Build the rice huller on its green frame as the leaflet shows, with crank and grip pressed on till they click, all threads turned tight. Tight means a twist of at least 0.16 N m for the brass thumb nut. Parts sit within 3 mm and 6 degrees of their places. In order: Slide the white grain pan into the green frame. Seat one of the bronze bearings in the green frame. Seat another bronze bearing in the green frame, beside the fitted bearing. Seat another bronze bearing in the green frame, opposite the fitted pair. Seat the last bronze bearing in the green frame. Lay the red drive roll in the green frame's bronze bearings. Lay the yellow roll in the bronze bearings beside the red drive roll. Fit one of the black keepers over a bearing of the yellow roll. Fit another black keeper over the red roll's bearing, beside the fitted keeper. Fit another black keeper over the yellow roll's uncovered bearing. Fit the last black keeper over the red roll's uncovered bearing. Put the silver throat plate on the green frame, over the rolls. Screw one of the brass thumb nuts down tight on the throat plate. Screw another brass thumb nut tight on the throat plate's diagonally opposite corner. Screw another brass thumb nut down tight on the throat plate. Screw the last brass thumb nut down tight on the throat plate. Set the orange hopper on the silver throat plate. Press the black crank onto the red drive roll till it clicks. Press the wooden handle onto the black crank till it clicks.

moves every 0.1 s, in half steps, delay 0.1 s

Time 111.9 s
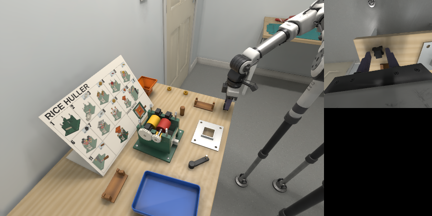C544 R579650407500600500471500404042e655549431

hold
R500500500500500500460
R500502500500500500460
R500502500500500500460
hold
R500500500500500500472
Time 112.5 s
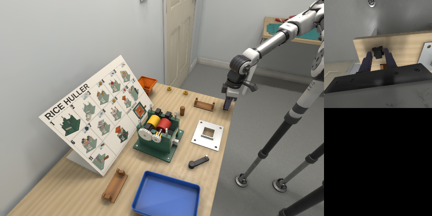C544 R578650407500600500471500404017e655550431

hold
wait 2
R500488500
R496474499500498500500
R478448496500492500500
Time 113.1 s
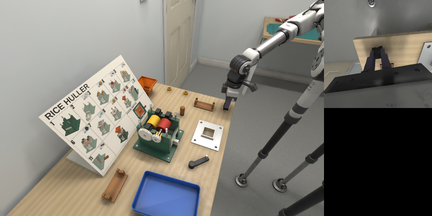C544 R578649407500600500471500404017e655548430

R455426490500484500500
R422410481500472500500
R397404475498460500500e404462525
R382400466498454498500e383466525
